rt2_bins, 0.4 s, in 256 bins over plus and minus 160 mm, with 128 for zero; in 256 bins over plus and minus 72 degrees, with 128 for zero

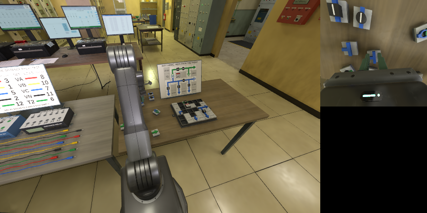R 653 -76 861, 0 -1 -100, -96 -27 0, 23. Base. Head -16 43. Camera -89 -23 1469, 70 -20 -69, -28 -96 0

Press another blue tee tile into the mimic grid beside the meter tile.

0 128 128 113 128 129 128 202 128 128 128 128 128
